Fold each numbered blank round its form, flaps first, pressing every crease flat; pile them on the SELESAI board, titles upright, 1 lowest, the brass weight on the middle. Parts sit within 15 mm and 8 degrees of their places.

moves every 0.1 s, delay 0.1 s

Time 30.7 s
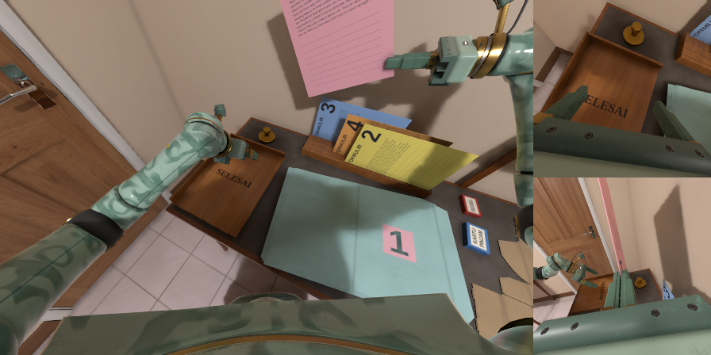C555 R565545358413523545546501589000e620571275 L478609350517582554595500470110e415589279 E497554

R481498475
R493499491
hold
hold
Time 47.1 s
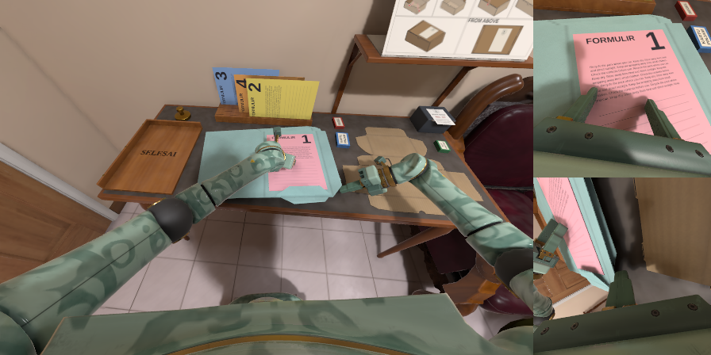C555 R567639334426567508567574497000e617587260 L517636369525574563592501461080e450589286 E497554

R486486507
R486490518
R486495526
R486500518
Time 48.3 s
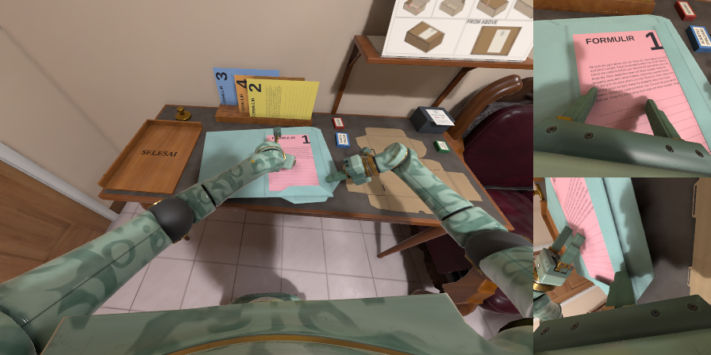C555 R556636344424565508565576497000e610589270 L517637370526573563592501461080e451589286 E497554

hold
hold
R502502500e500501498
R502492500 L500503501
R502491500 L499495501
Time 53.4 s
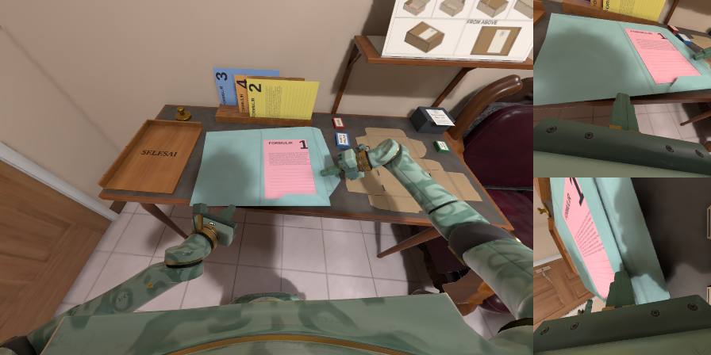C555 R553637351425565513564576490000e606590274 L474632313529550581594500466000e399604228 E497554

L491535501500504500500
L493527511
L498509520
L501495517499501500500
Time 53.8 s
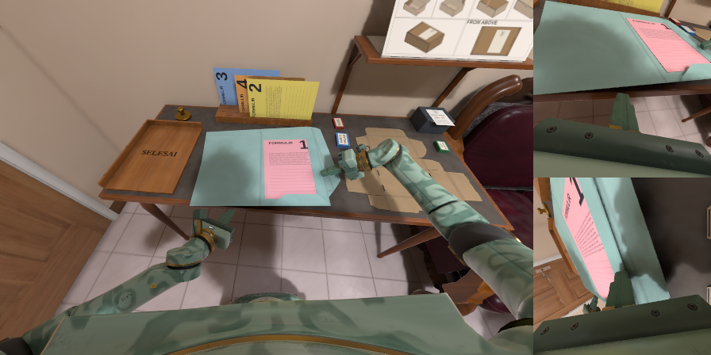C555 R553637351425565513564576490000e606590274 L471642315532550581593500463000e397602228 E497554

L502485509
L505472505500500500500
L511463504
L521461503
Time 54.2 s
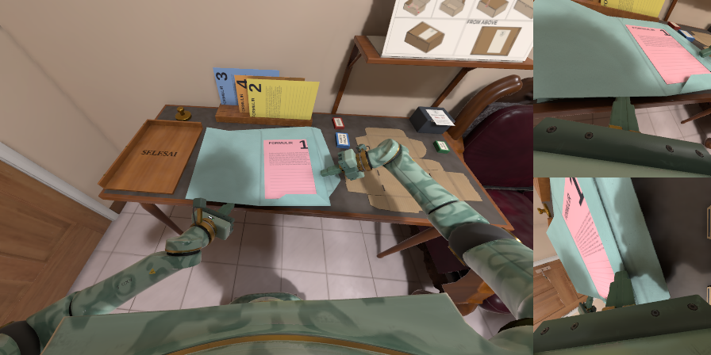C555 R553637351425565513564576490000e606590274 L472635319533550580593500462000e396601234 E497554

L531463502
L540471502
L545481502
L547492501
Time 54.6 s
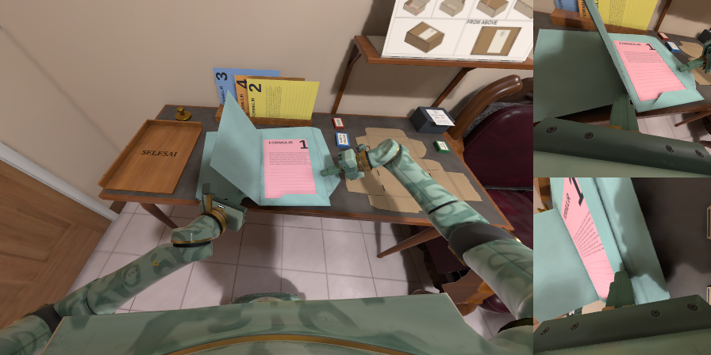C555 R553637351425565513564576490000e606590274 L485620320533550580593500462000e406606240 E497554

L547502501
L543512501
L537519501
L528524501
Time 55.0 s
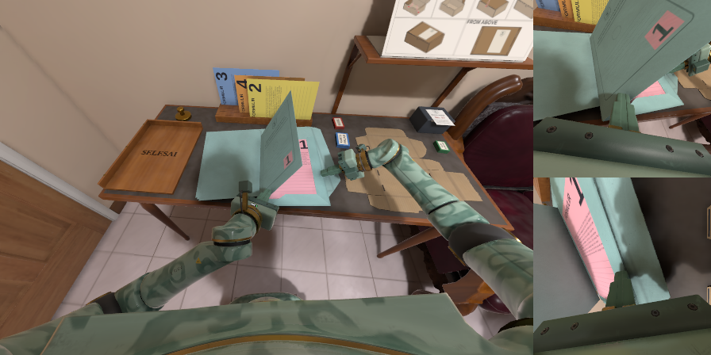C555 R553637351425565513564576490000e605590274 L505620320533550580593500462000e425613244 E497554

R501515499 L518524504499500500500e514503500
R501504499 L498512519495502500500e499498512
R503493497 L480499535491503500500
R513484487e515494487 L472494541490504500500
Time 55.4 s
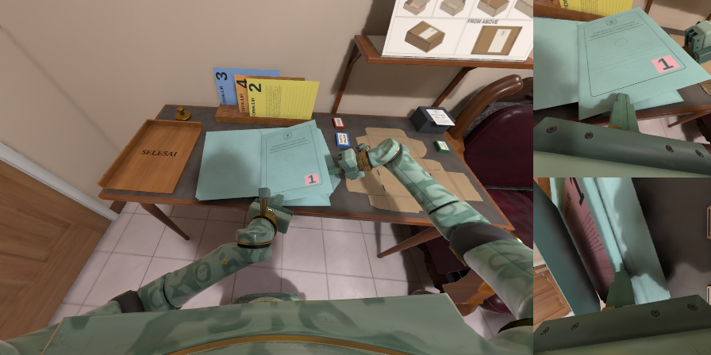C555 R552636351426565513565576489000e606590273 L511628322533552579592499462000e431613246 E497554

R524477478e524491478 L471495540491503500500
R529476478e526487479 L474504540495502500500
R529476483e523485483 L479514540
R529475486 L488518527
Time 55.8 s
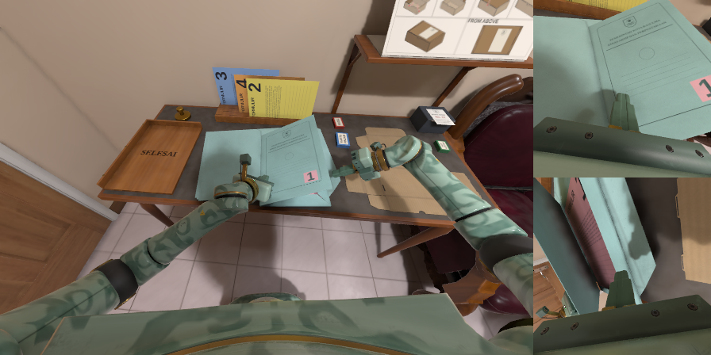C555 R561628343427567513566574489000e615586265 L499627340536561570591494458000e422606260 E497554

R528475485500498500500 L498519509
R525477485503493497500 L502517500
R522480487506488493510 L501516499
R521481488508486491507 L499517499
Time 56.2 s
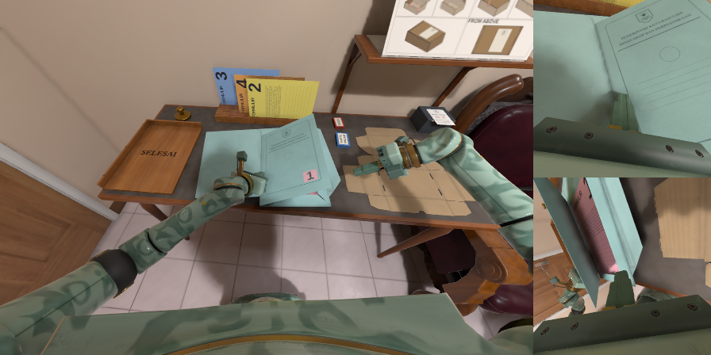C555 R573617337428568511568573493000e624578260 L497635348537561570591494458000e421605263 E497554

R521481488508486491508 L499519498
R522481488508486492500 L498520497
R522481490507486492504 L498520498
R522481490507486491500
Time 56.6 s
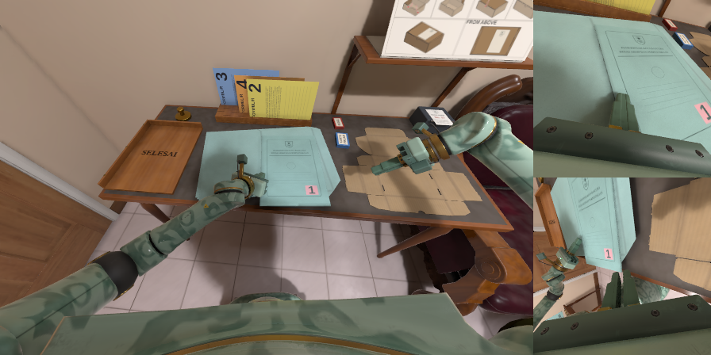C555 R583609332436576506576563517006e631568258 L497636349538558572590494458000e421605263 E497554

R521481490507486491500 L498520499495500503500
R522481490508486491500
R522481491508486491504
R522481491507486491500
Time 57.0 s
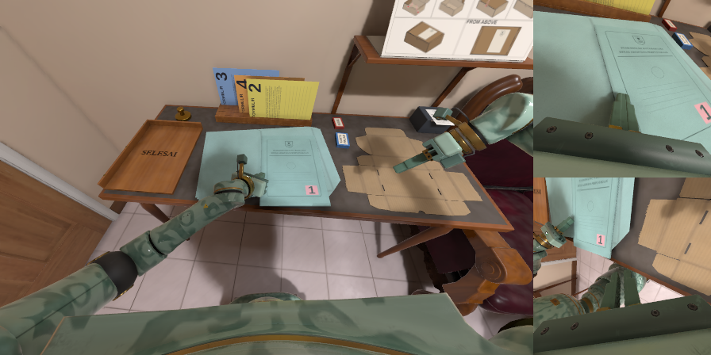C555 R593600327446584504577548541008e635556254 L497636349538558572590494457000e421605263 E497554

R521481490507486492500
R522481491507486492500
R522481491507486491503
R522480491508486491500
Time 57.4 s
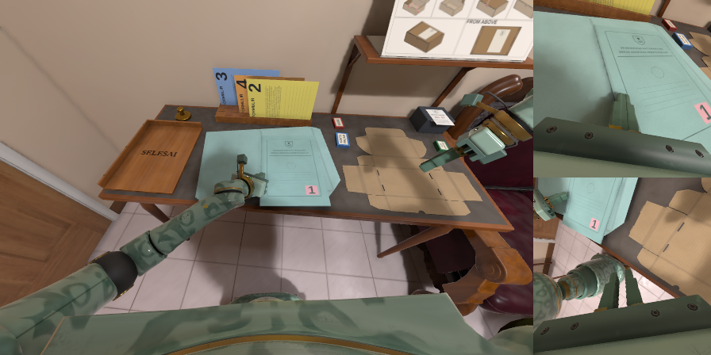C555 R603591322456590503571532562012e639544250 L497636349538558572590494457000e421605263 E497554

R522480491508486491500
R522480491507486491500
R522481491507486491504
R522480492508486492500
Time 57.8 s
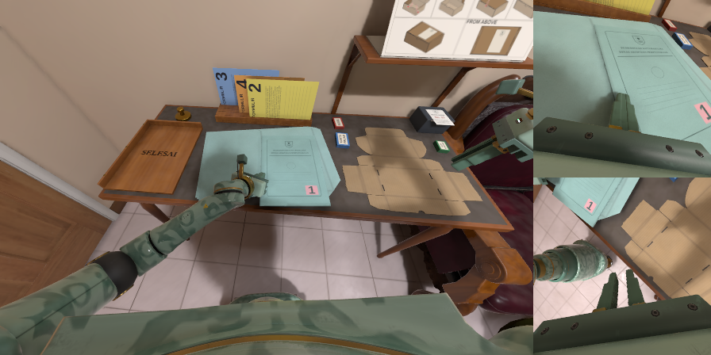C555 R613582317468595507559514579015e639529242 L497636349538558572590494457000e421605263 E497554

R520481493507487492500
R512489496504492495500
R504497500
hold
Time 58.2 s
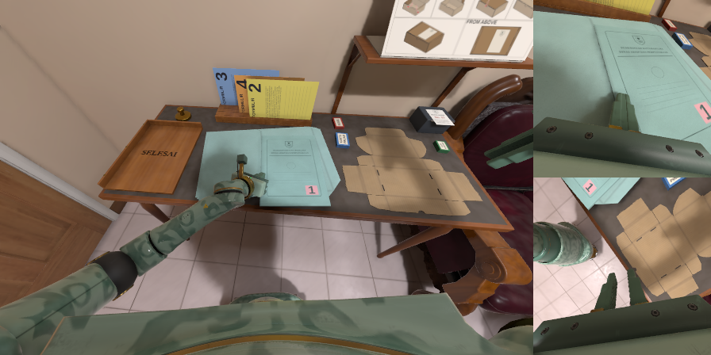C555 R621574314477597512545500589019e638518236 L497636349538558572590494457000e421605263 E497554

hold
hold
hold
R500501504
hold
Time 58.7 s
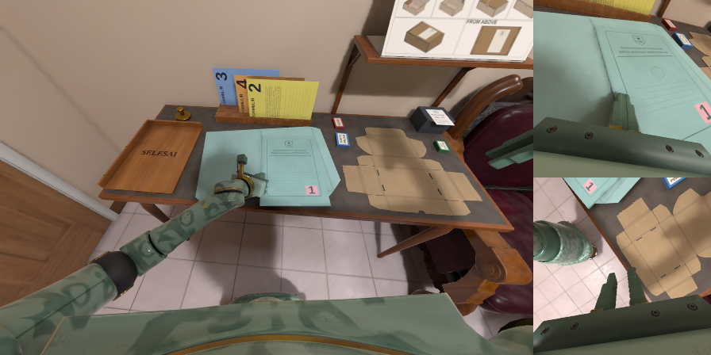C555 R621574314477597512545500589019e638518235 L497636349538558572590494457000e421605263 E497554

R499501503
hold
hold
hold
L497500498
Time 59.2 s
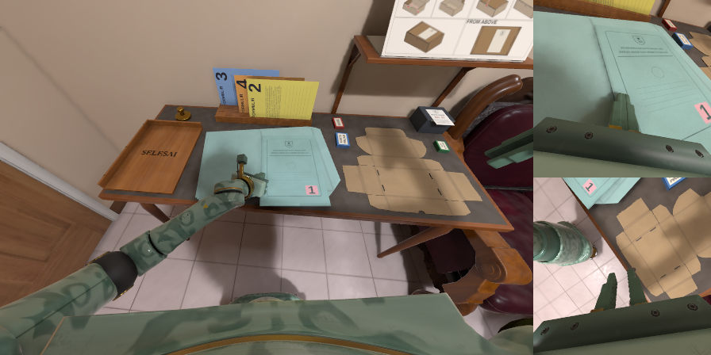C555 R621574314477597512545500589019e638518236 L497636349538558572590494457000e421605263 E497554

L497484496496500505510e501499504
L501480492503500513500e508502501
L501489482509500522521e513505495
L500495478511500527500e516508491
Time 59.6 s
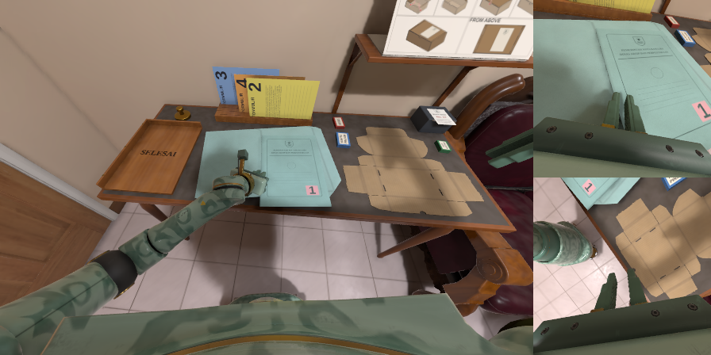C555 R621574314477597511545500589019e638518234 L497631345532562572590503457010e422605262 E497554

R500501500 L500496478511500528510
L500497478511501528500
L501496478511501527510
L501495477511500527500
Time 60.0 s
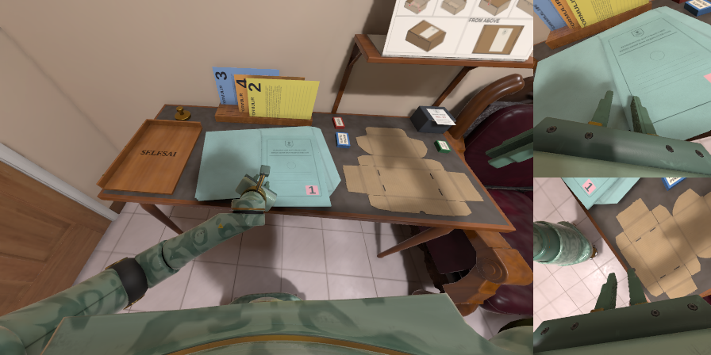C555 R621574314477597511545500589019e638518235 L497629336508557582579546460031e428608258 E497554

L501495478512500527510
L501495478512501527500
L501495478511501527511
L502495478511500527500
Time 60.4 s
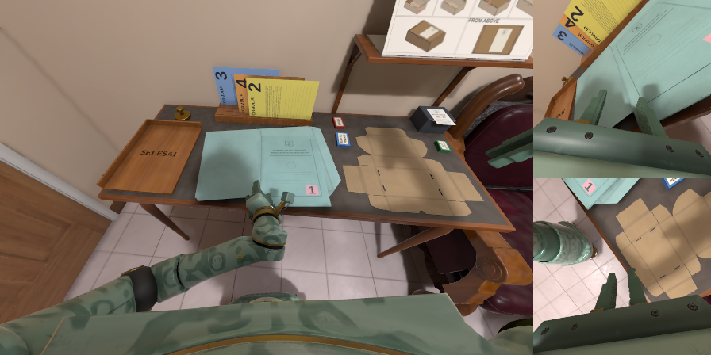C555 R621574314477597511545500589019e638518235 L497626326489541591552580471051e435611255 E497554

L503495477511500527510
L503494477511501527500
L503494479510501525500
L502496488506500515500
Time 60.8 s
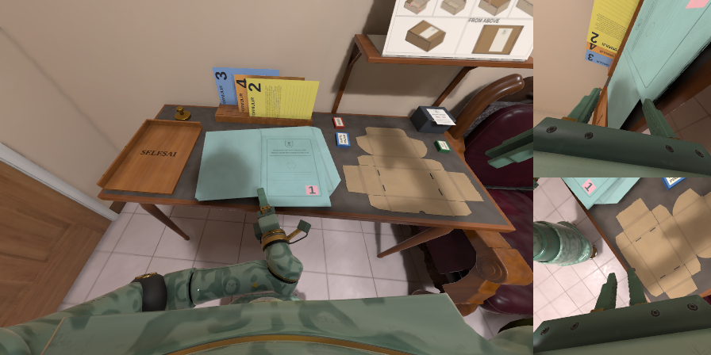C555 R621574314477597511545500589019e638518235 L498624316478517596513598486072e439612252 E497554

L501499496502500505500
hold
L499500500
L499502501
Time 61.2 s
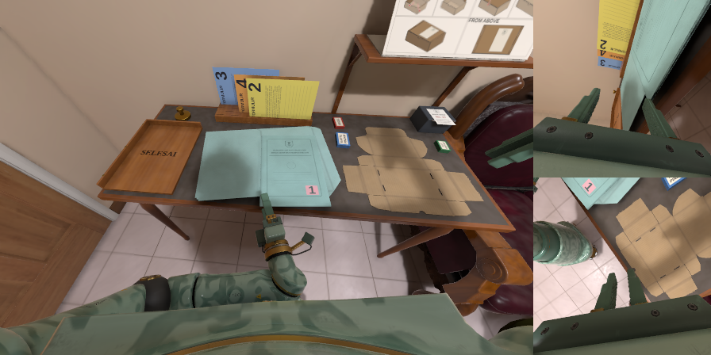C555 R621574314477597511545500589019e638518235 L499623313477508597500600491072e441612251 E497554

L499515502
L498525504
L499520510
L500509516
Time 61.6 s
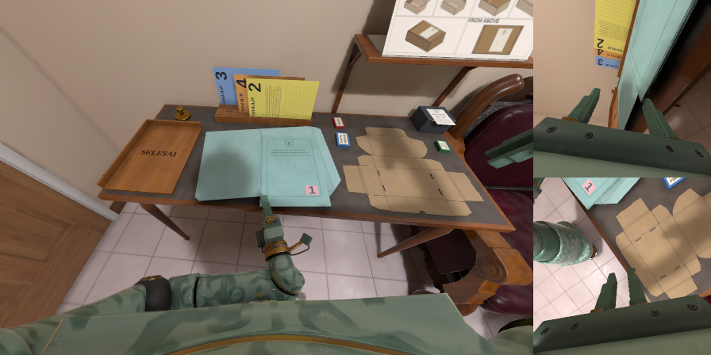C555 R621574314477597511545500589019e638518235 L499628314476508597500600491072e441612251 E497554

L500503518
L500500516
L500499509
hold
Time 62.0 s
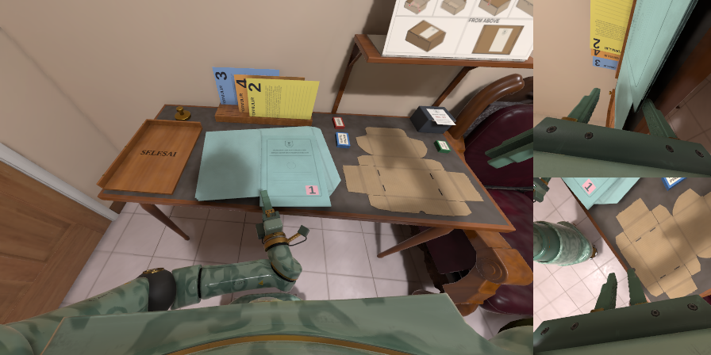C555 R621574314477597511545500589019e638518235 L498631321476509597500600491072e442611255 E497554

L500500500
L500500500500500500460
L500500500500500500460
L500500499500500500460
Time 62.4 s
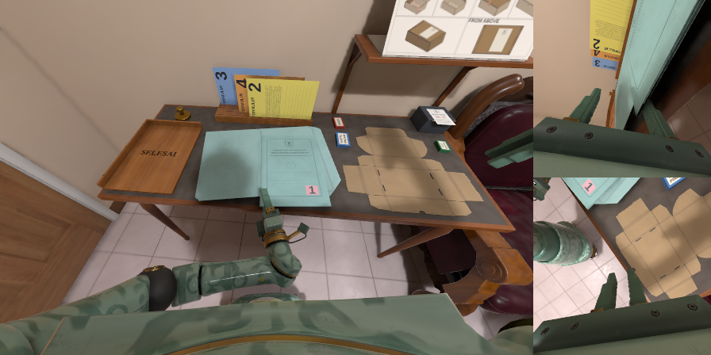C555 R621574314477597511545500589019e638518235 L498631322476509597500600491054e442611255 E497554

L500500499500500500461
hold
hold
hold
hold
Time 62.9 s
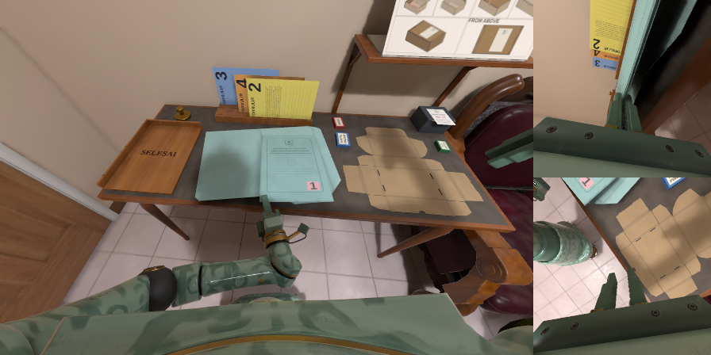C555 R621574314477597511545500589019e638518235 L499631322476508597499600491004e442611255 E497554

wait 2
L499499498
hold
L499499498
L500499499
hold
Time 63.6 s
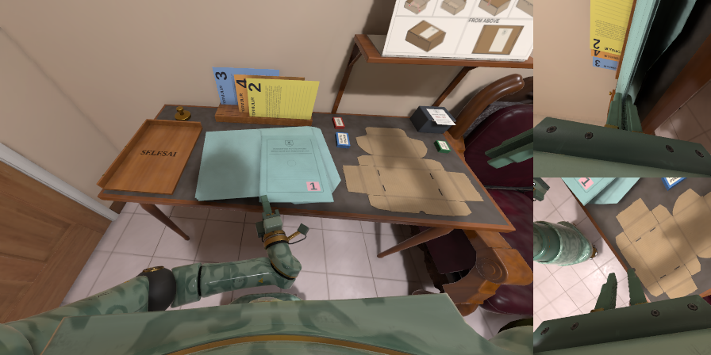C555 R621574314477597511545500589019e638518235 L498631322476509597500600491004e442611255 E497554

hold
L497497500
L493493499
L486489499
L479487499
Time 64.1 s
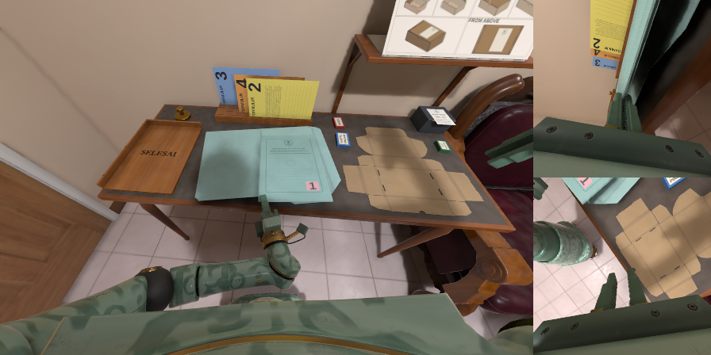C555 R621574314477597511545500589019e638518235 L497629322476509597500600490004e440611255 E497554

L472486499
L465486498
L460489499
L458492501e460489499
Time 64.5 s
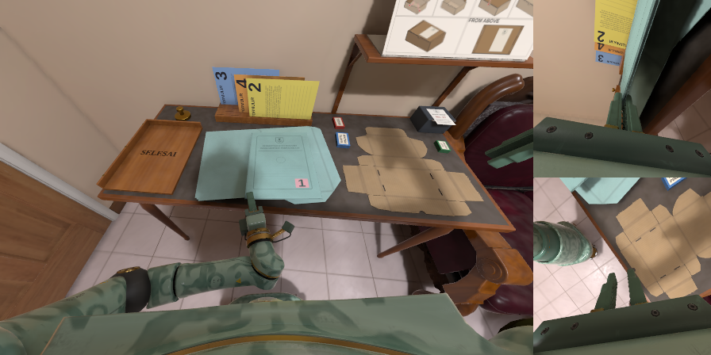C555 R621574314477597511545500589019e638518235 L485624321477510597500599490004e427610254 E497554

L457495502502500500500e459486500
L457497504
L457498506501500500500
L457499507
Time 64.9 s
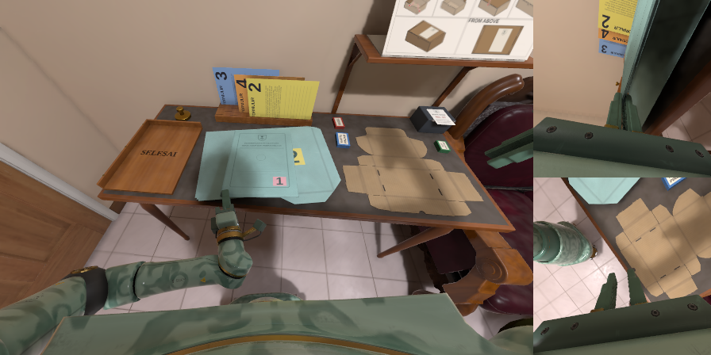C555 R621575314477597511545500589019e638518235 L466622322477509597500600491004e409604254 E497554

L457500508500501499500
L457500509
L457501509501500500500
L458501509501500500500
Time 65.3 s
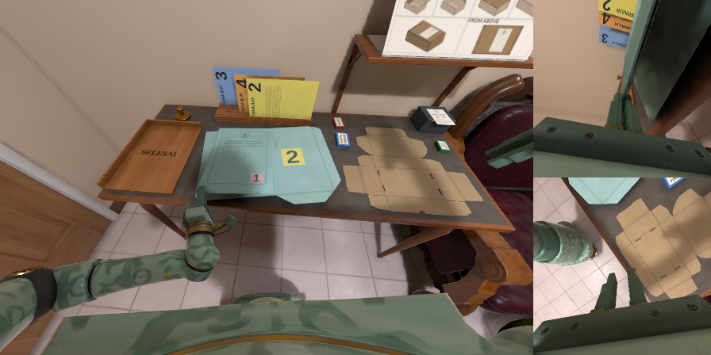C555 R621574314477597511545500589019e638518235 L447622325479510597500600490004e393594252 E497554

L457501509501501500500
L457500509
L457500509500501500500e478472496
L458501509
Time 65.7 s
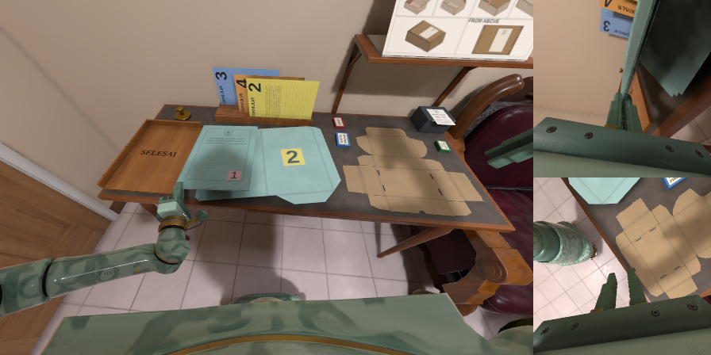C555 R621574314477597511545500589019e638518235 L428622329480509598500600491004e381583249 E497554

L457501509500500500500
L457501508500501500500
L458500509
L458500509
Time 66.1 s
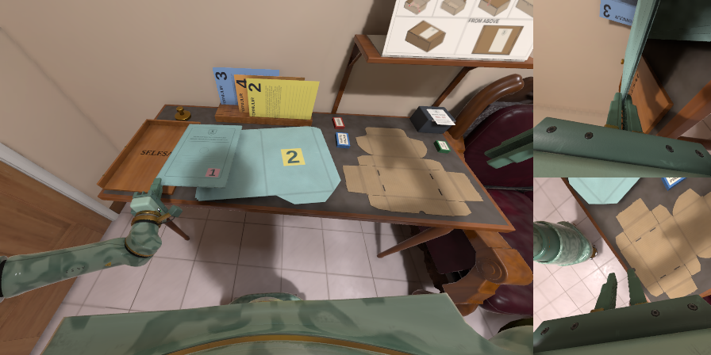C555 R621575314477597511545500589019e638518235 L409623333482509598499600490004e374572246 E497554

L457500509500501500500
L457501509
L457502508
L457502507500500500500
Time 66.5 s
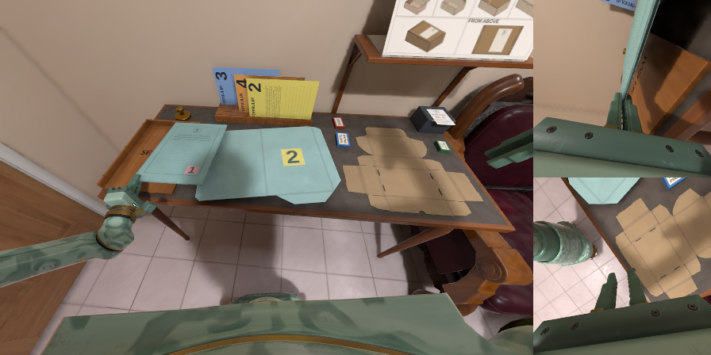C555 R621575314477597511545500589019e638518235 L390624337484510598499599490004e370565243 E497554

L457502507
L457504506
L461504505499500499500
L468504503
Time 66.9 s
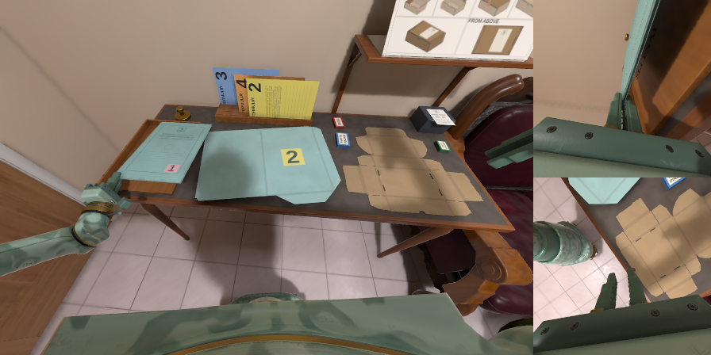C555 R621575314477597511545500589019e638518235 L371625340484510598499599489004e369563242 E497554

L475503502500499500500
L482503501
L489501501
hold
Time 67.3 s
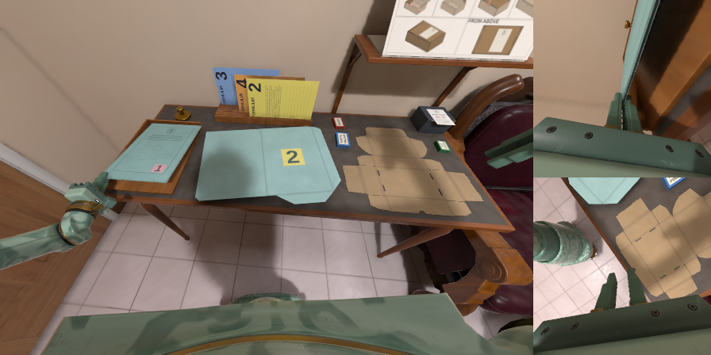C555 R621575314477597511545500589019e638518235 L359627342484511598499599488004e369564243 E497554

hold
hold
hold
L497504504
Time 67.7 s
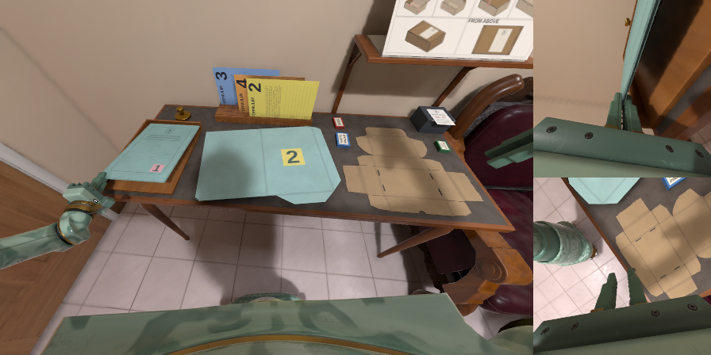C555 R621575314477597511545500589019e638518235 L358627342484512598499599488004e369564243 E497554

L495509508500499500500e506507511
L496510507500498499500
L497507503500499500515
L498504500
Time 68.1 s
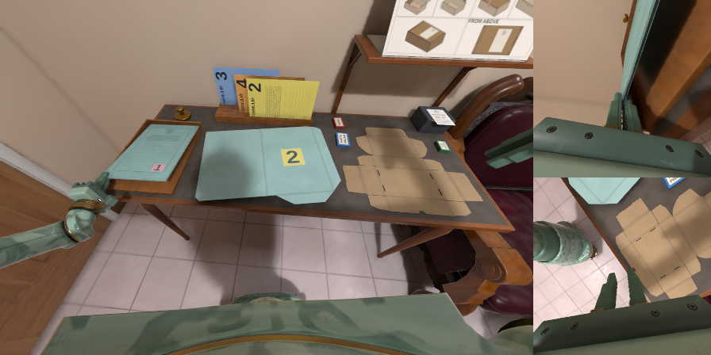C555 R621575314477597511545500589019e638518235 L356631344483512598499599488004e371566247 E497554

hold
hold
L500499500500500499520
hold
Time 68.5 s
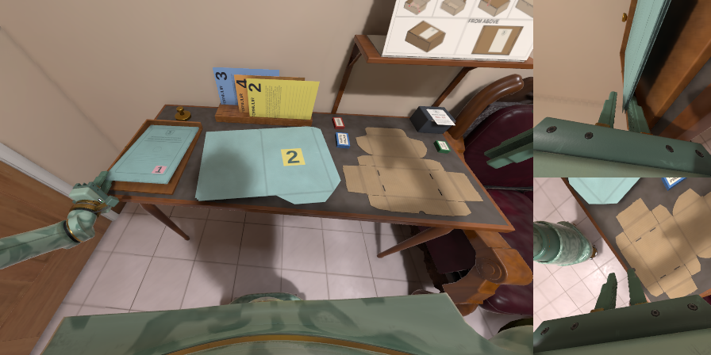C555 R621575314477597511545500589019e638518235 L356631344483512598499599488034e372567247 E497554

L500499499500500500519
hold
L500500500499500500500
L500500502494500501500
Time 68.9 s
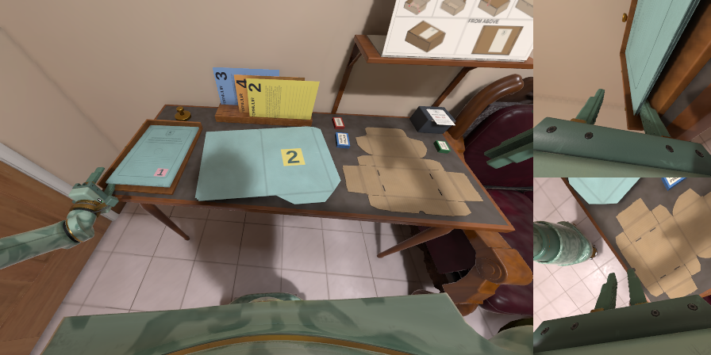C555 R621575314477597511545500589019e638518235 L356631344483512598499599488058e372567247 E497554

L500500503488500501500
L501501503485500501500
L500501502485500502500
L500501502485500502500
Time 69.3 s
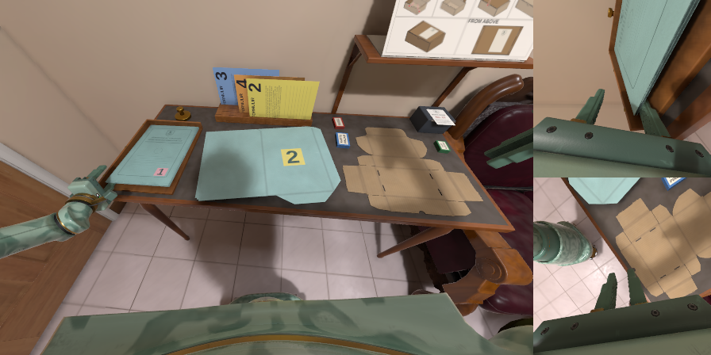C555 R621575314477597511545500589019e638518235 L356632346482529594498595470058e370562247 E497554

L501501501486500501500
L501500494491501500500
L500499487
L498498482
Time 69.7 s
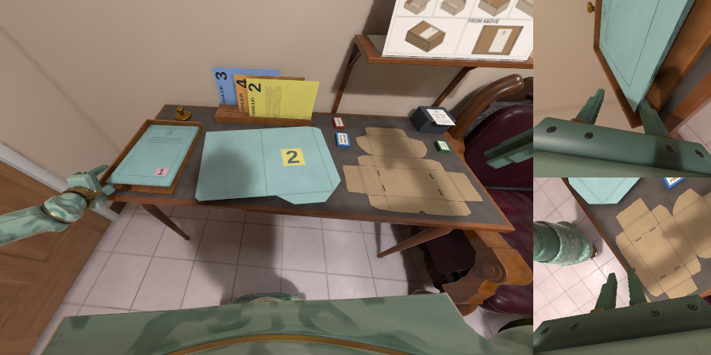C555 R621575314477597511545500589019e638518235 L356632344482544588497589455058e368557246 E497554

L498498481
L499498488
hold
hold
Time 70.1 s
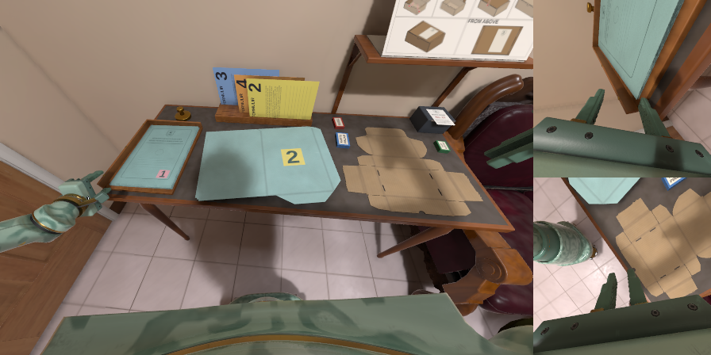C555 R621575314477597511545500589019e638518235 L355632338482544588497589455058e366554241 E497554

hold
hold
L501478499
L506459500499499498503
L524466501498496493500
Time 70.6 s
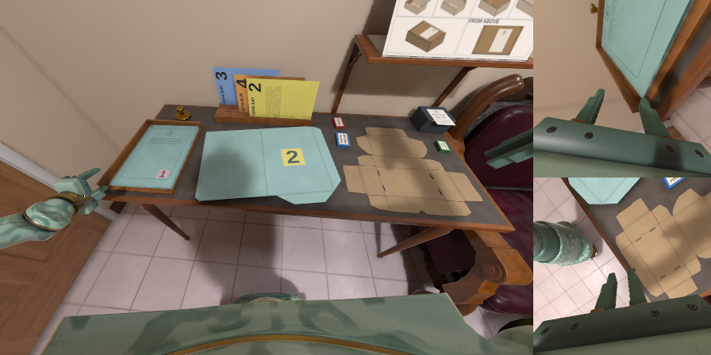C555 R621575314477597511545500589019e638518235 L356626338482544588497589455060e365552239 E497554

L544484503496493487500
L552494504494491484500
L554496503494491484504
L554496502494491484500
